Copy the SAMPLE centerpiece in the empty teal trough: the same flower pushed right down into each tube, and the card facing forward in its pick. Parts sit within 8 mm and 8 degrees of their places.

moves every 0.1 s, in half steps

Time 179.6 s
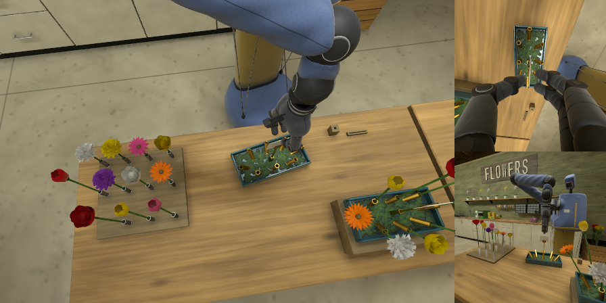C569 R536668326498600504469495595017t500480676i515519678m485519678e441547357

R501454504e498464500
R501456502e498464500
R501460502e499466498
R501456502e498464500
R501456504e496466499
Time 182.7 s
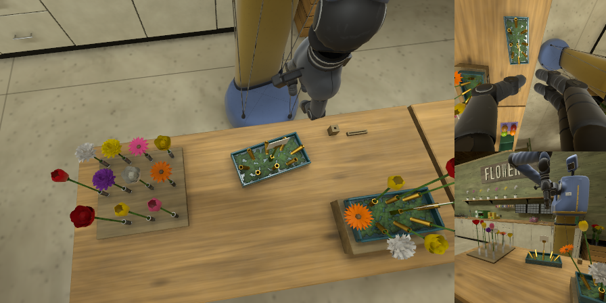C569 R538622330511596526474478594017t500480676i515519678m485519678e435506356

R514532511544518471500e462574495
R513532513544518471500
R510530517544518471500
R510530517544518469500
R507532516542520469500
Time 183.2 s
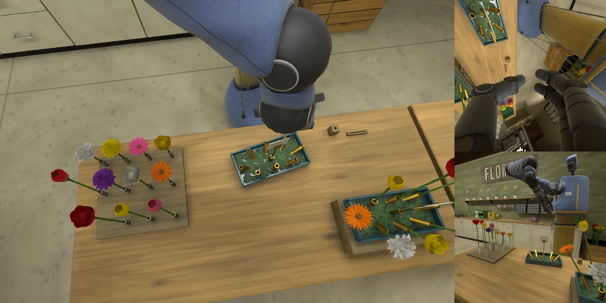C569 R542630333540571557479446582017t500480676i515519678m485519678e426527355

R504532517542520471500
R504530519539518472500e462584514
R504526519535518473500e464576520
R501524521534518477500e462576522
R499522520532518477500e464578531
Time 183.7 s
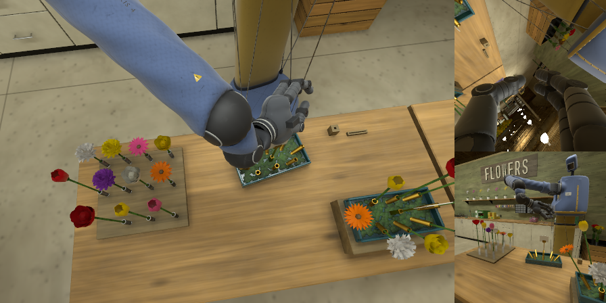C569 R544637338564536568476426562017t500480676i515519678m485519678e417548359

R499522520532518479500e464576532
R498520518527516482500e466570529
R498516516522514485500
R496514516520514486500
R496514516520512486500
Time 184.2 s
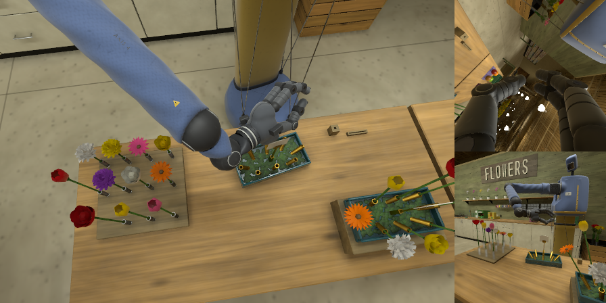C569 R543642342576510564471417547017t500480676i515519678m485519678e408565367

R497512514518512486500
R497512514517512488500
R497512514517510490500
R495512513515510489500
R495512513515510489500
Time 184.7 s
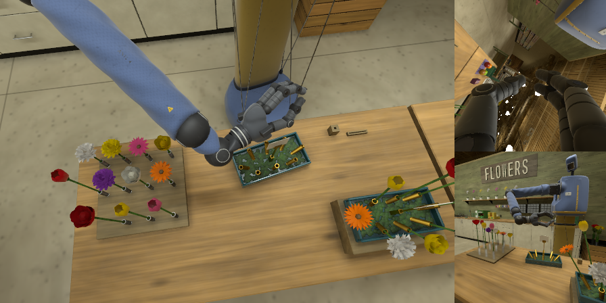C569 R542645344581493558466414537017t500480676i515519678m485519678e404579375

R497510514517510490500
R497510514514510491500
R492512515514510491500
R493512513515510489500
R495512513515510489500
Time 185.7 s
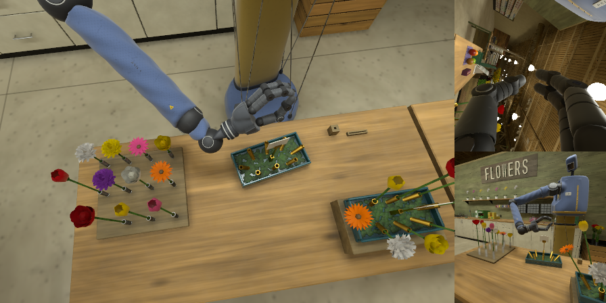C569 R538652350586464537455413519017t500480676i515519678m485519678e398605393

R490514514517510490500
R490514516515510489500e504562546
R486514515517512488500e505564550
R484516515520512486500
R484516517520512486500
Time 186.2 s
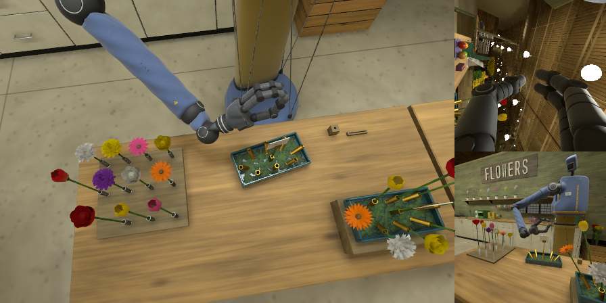C569 R534656352584451521448415510017t500480676i515519678m485519678e398619405

R484518517520512486500
R479520518520514486500
R474522516522516485500
R469524517525516483500
R466528521527518482500
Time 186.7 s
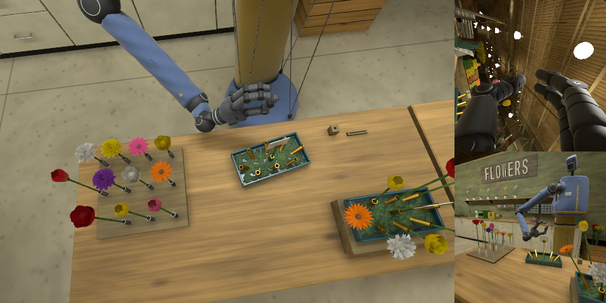C569 R527661355580440502440420502017t500480676i515519678m485519678e399635425

R458530521529520480500
R452534520532522479500
R442540519534524477500
R429546520537526474500e539564639
R419548520539528472500e542554635
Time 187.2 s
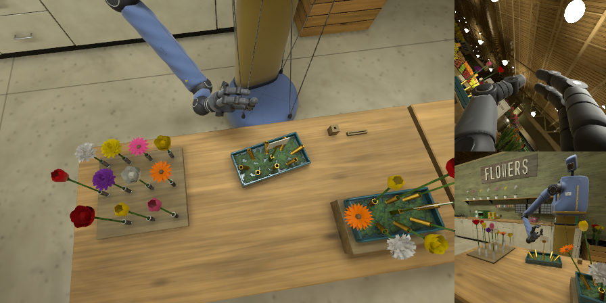C569 R510672360563431464425435493017t500480676i515519678m485519678e405650457

R416550517539530472500e541542633
R415550513539530472500e546536643
R414548508539530472500e544526636
R413546504539530474500
R414544498539530474500
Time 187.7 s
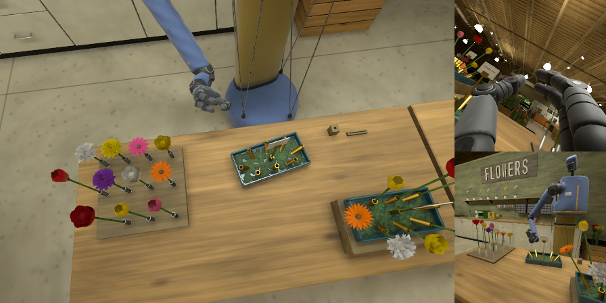C569 R484686361533440427410457495017t500480676i515519678m485519678e413656490

R418542491539530472500
R421540486540530470500
R427536479539530472500e502488542
R430532473541528473500e494484527
R435528464540528470500e493486521
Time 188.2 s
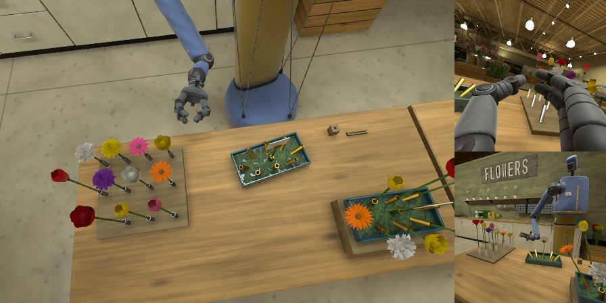C569 R460698356498468405402481509017t500480676i515519678m485519678e414653504

R440524457540528470500e495490511
R450518449539528472500e494494499
R460512445537526474500
R477508460527518480500
R494502480515508489500
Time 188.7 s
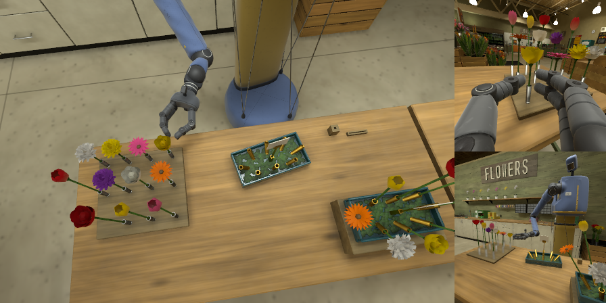C569 R445704344472502404404499528017t500480676i515519678m485519678e414652504

R503498495
hold
hold
R502498499
R502498499
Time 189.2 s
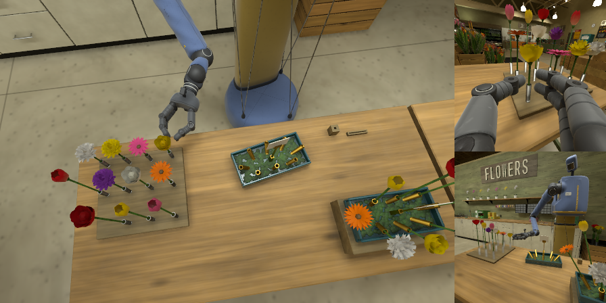C569 R445704344471505404404500529017t500480676i515519678m485519678e413652504

R503498497
R503498497
hold
R502498499
hold
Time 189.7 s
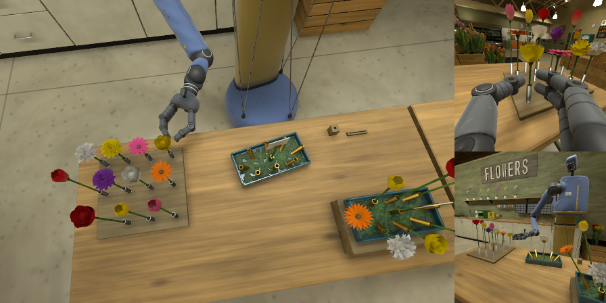C569 R445704343471505404404500529017t500480676i515519678m485519678e413652503

hold
R497498485
R492500465
R490500455
R490500455502500500500e493506461
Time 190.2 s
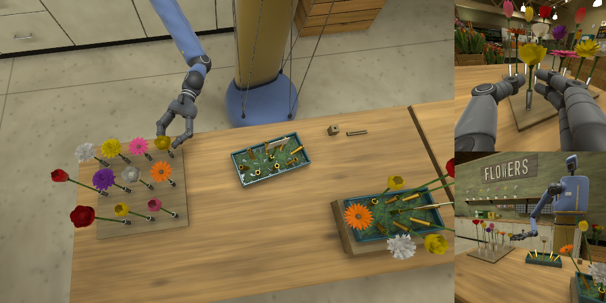C569 R443705335471504404404500529017t500480676i515519678m485519678e414654499

R495498468e492502471
Re495500486
hold
Rt500501500i500499500m500499500
Rt500504500i500496500m500495500
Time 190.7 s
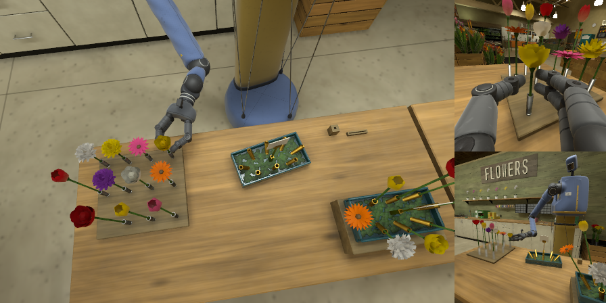C569 R443705332471505404404500529016t500480676i515519678m485518678e413654495

hold
Rt500504500i500496500m500495500
Rt500504500i500496500m500495500
Rt500504500i500496500m500495500
R502498500t500504500i500501500m500500499
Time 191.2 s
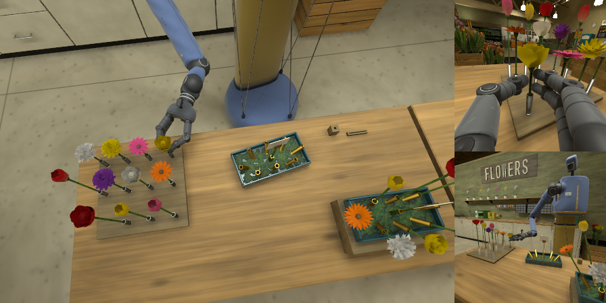C569 R442705332471505404404500529005t500486676i515514678m485513679e413654496

Rt500504500i500501500m500501499
Rt500504500
R502482500t500502499i500496499m500495499
R502458500t500506497i500492498m500491498
R501442502t500509495i500489496m500488496
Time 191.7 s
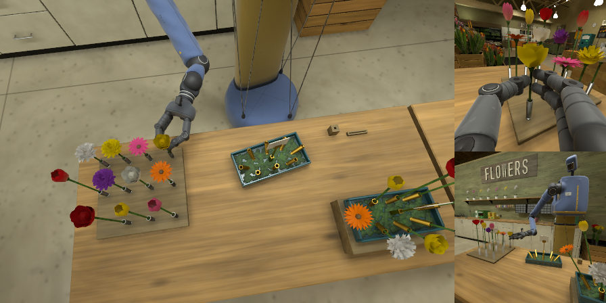C569 R443701332471505404404500529001t500489676i515513678m485512678e411653496

R501434502t500510495e474474498
R502436500t500511495m500490496e474474496
R502446500e480478497
R502466500m500490496e488486497
R502486500
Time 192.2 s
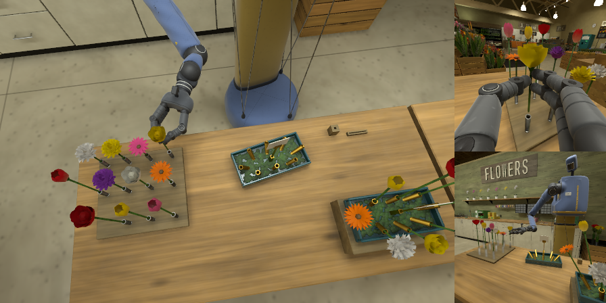C569 R443687332471506404404500529000t500490676i515512677m485511678e406647496

R502496500
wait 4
R501496502
hold
R501498502
hold
hold
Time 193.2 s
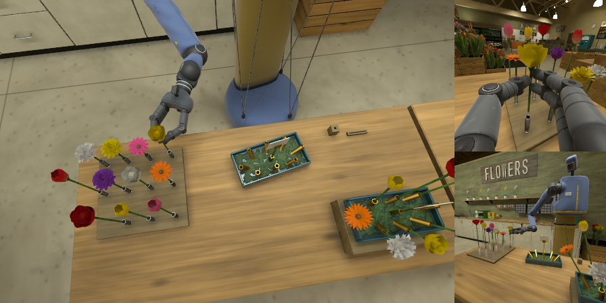C569 R442686333471505404404500529000t500490676i515512677m485511678e406647496

R532498514496494501500
R563498527494488501500
R582498536490484500500i500492497m500489496e509504514
R593502541485478501500t500511495i500491497e502500511
R596504539483472502500e498498508
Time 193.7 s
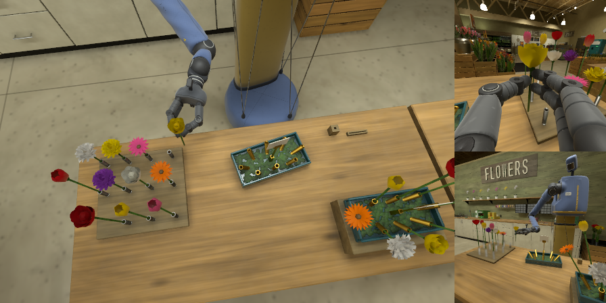C569 R459686340483498401401501517000t500490676i515512677m485511678e408648500

R596504537483470502500e497496503
R596504537483470502500e497496497
R596506537481468502500e496498489
R597508535482466500500e496502483
R597506533482466500500e497506479
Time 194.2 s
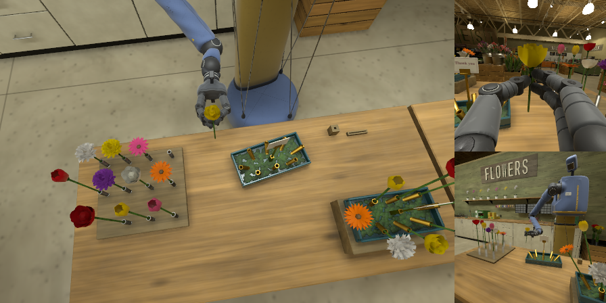C569 R486688350510482402401501489000t500490676i515511678m485511678e409649500

R597508531481468502500e502510474
R598510527481468502500e506516466
R599514523483470502500e511522462
R599518515485472503500e516528457
R592524501487474501500e524532452
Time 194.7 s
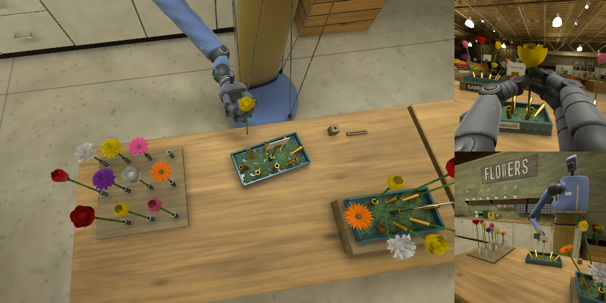C569 R514691357536467412407496464000t500490676i515511678m485511678e413656492

R580526492489478502500e526534453
R550516489494486501500e516522467
R520508492498494501500e504508482
R507502497
hold
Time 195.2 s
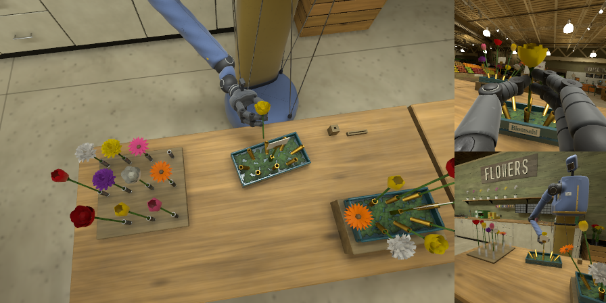C569 R525695355544463418411494455000t500490676i515511678m485511678e418662485

R504498501
hold
hold
hold
R506498491500498500500
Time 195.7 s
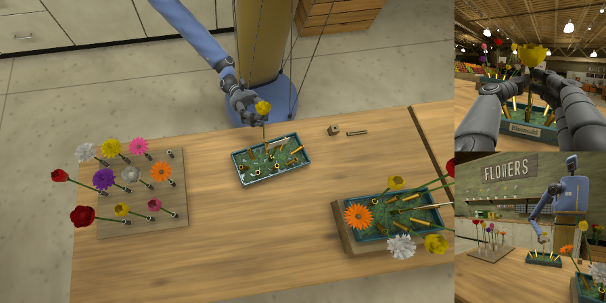C569 R526696355545463419411494454000t500490676i515511678m485511678e418661484

R512498482502498499500
R513498480
R509498488
R506502493
R505508497
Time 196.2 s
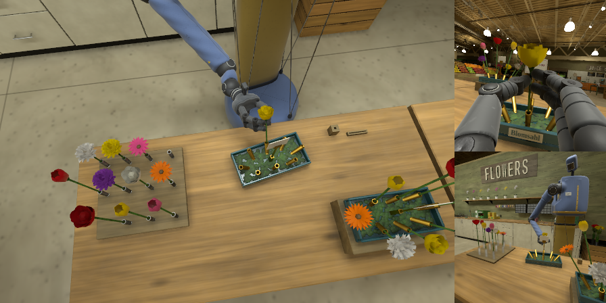C569 R528696351545463419412495454000t500490676i515511678m485511678e420663482

R503510497
R503508497
hold
R502500500
hold
hold
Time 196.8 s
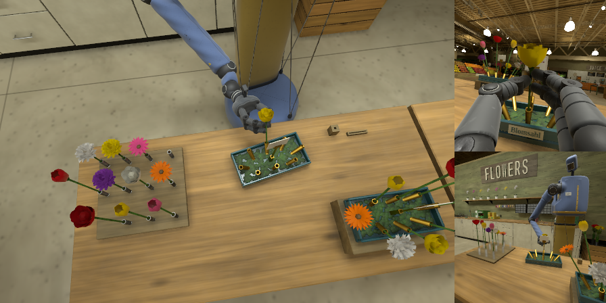C569 R528698350545464419412495454000t500490676i515511678m485511678e421665482

R503510495
R507522489
R507528487
R507528487
R507528487e519514488
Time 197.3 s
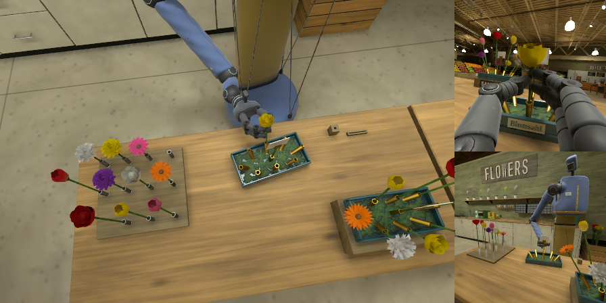C569 R530704347545463419412495453000t500490676i515511678m485511678e426668480

R505526489e517512488
R504518493e512510493
R505508497t500508496i500494497m500491496
Rt500503499i500498499m500497499
R502500499t500499500i500501500m500501500
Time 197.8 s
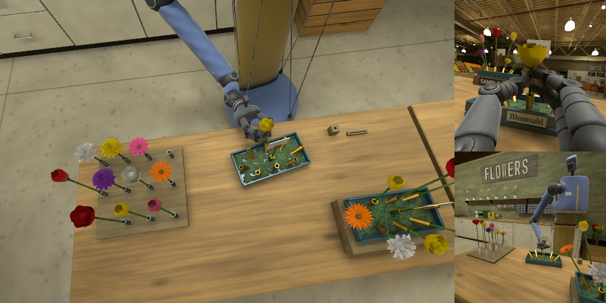C569 R530709346545463419412495454000t500490676i515511677m485511678e428670479

Rt500498500i500502500m500502500
Rt500497500i500503500m500503500
Rt500496500i500504500m500504500
Rt500492500i500507500m500507500
Ri500504500m500505499
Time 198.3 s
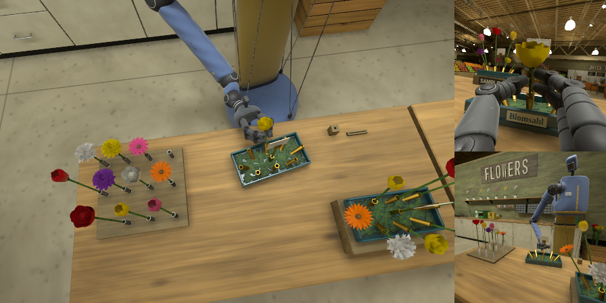C569 R530709345545464419412495453010t500484676i515516678m485516678e428670478

Rm500503500
Ri500501500
hold
hold
R491508522503500503500
R480518542507500504500
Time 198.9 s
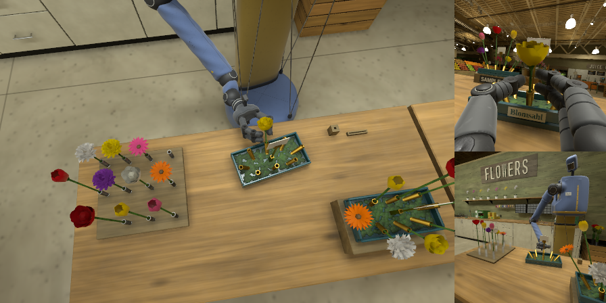C569 R529711348546466418412494453017t500479676i515519678m485519678e427669480

R474520547507500504500
R468516538505502503500
R447510524504504501500
R428502510504508499500e472474522
R413494494508514500500
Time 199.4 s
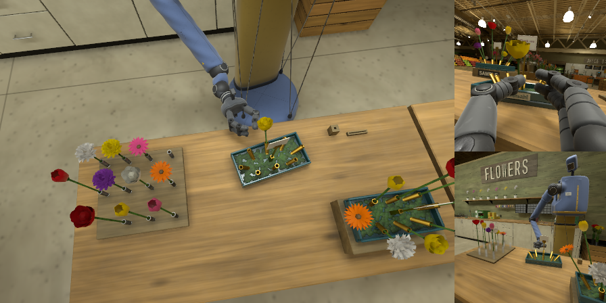C569 R516714355543471415410496456017t500479676i515519678m485519678e420663487

R406488480510520500500
R408480472513526499500
R411474467515528499500e484478525
R413472461515530499500e484480517
R414470457516532500500e489484514
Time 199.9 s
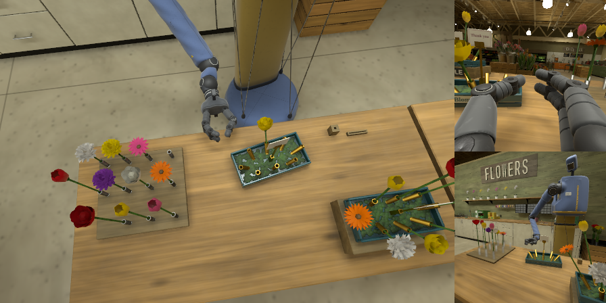C569 R488709345520484403402500479018t500479676i515519678m485519678e414656494

R416468455516532500500e491488512
R418466454516532500500e494492507
R419468452517532498500e496496501
R419470450517530498500e496500493
R420472446515528499500e498502483
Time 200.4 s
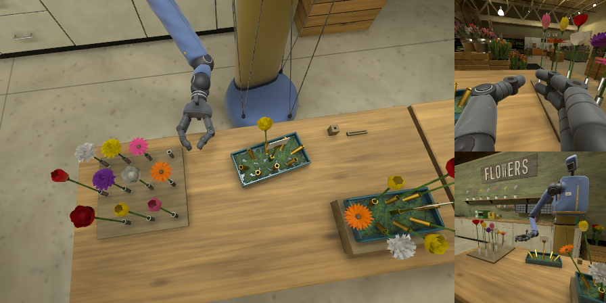C569 R463701332493499400400502507018t500479676i515519678m485519678e411653494

R424474441512526501500e498506473
R433478435510520500500
R450482435506512499500
R469486456
R488492481502504500500
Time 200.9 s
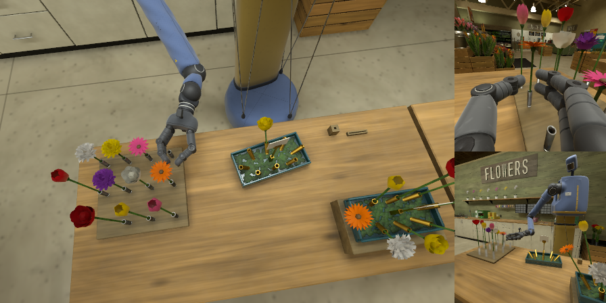C569 R449697317481505402402501519018t500479676i515519678m485519678e410654486

R497496495502502500500
hold
R502496500
hold
hold
hold
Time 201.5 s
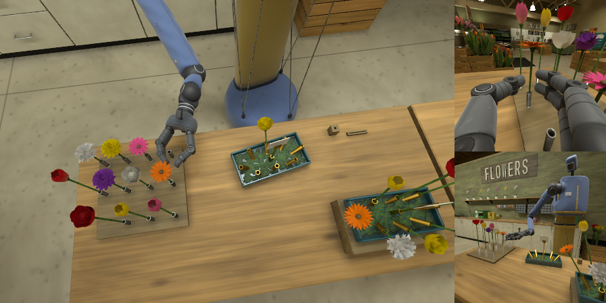C569 R448697316481506402402501520018t500479676i515519678m485519678e410654485

R497498485
R495498470e497500470
R495496462
R495496462502500500500
R494496464
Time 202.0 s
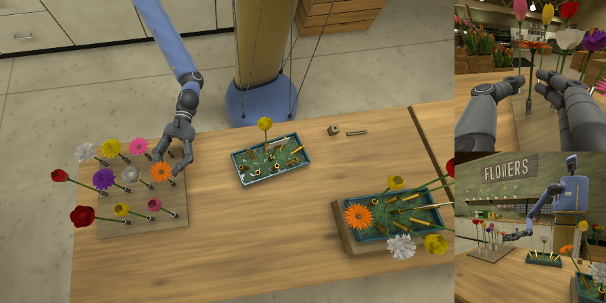C569 R447697308481506402402501520018t500479676i515519678m485519678e410655479

R495496470
R498496483
hold
hold
Rt500503501i500497501m500495500
Rt500504501i500496501
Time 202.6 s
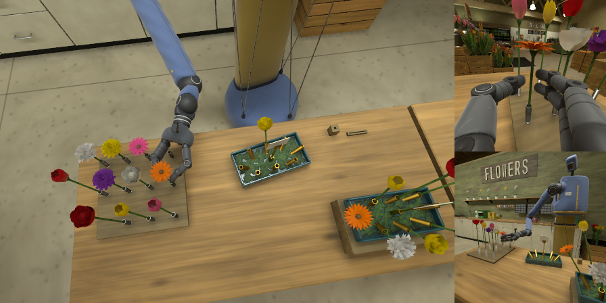C569 R446697303480506402402501520017t500479676i515519678m485519678e410656476

Rt500504500i500495500m500494500
Rt500506500i500494500m500494500
Rt500506500i500494500m500494500
Rt500505500i500494500m500494500
R501494502t500501499i500497499m500498499
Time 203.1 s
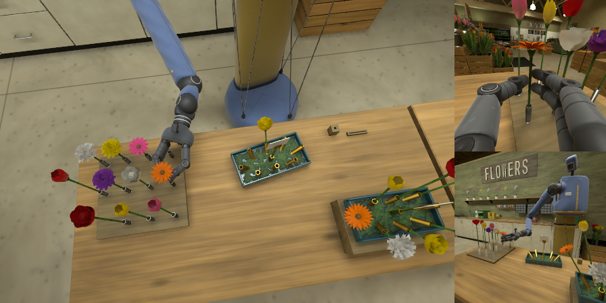C569 R446697303481506402402501520003t500486677i515511679m485511679e410656476

R501474502t500506497i500496498m500495497
R501452502t500511495i500493497m500491496e478480497
R501436502t500515494i500491496m500489495e470472495
R501434502e472472496
R501440502i500490496m500488495e478476497
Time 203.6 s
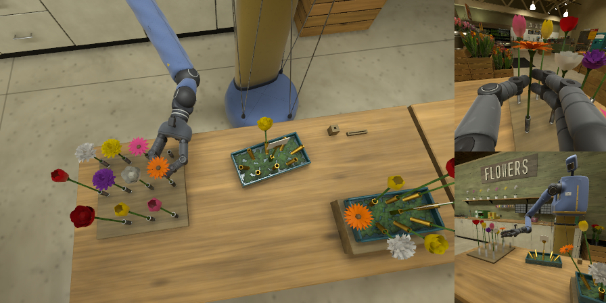C569 R446685304481507402402501520000t500488676i515510678m485511678e405650476

R501450502e482480498
R501470502
R501490502
hold
hold
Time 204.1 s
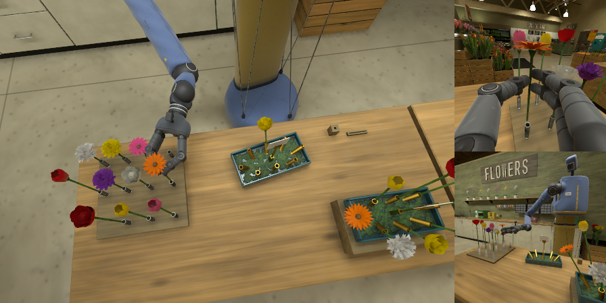C569 R446679303481506402402501520000t500488676i515510678m485510678e403648476

R534488512
R569480522
R589474531500496502500e527528506
R597472535501492506500e516516504
R596472537500486508500
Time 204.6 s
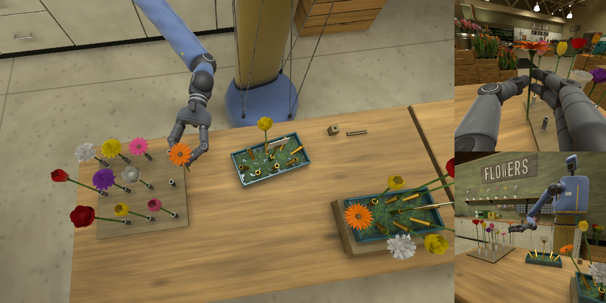C569 R464674309483507402401499517000t500488676i515510678m485510678e409654477

R596472537500482510500
R596472539501480513500e491492502
R595474541501478515500e486486499
R595474541501478515500e484484496
R598476539501476515500
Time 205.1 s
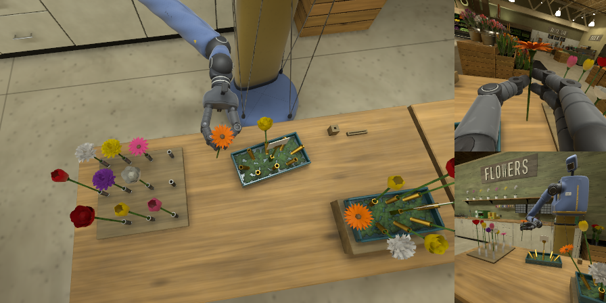C569 R493667321502507400401485497000t500488676i515510678m485510678e410655478

R598478538501476515500
R596480539501476515500
R596482539501474515500e480484479
R598486538501474515500e480484471
R598490536503474515500e488492473
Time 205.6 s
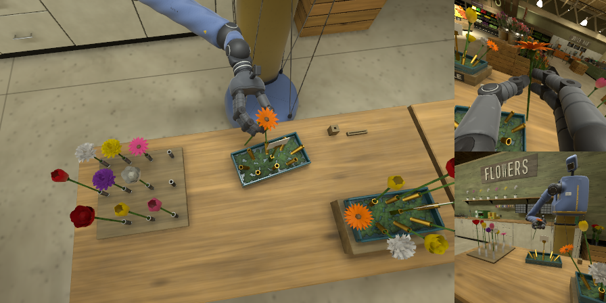C569 R518663330521510403406473477000t500488676i515510678m485510678e410655475

R600494536503474515500e494498474
R600500538501474515500
R598506536501474515500
R598514536503474515500
R597522533503474515500
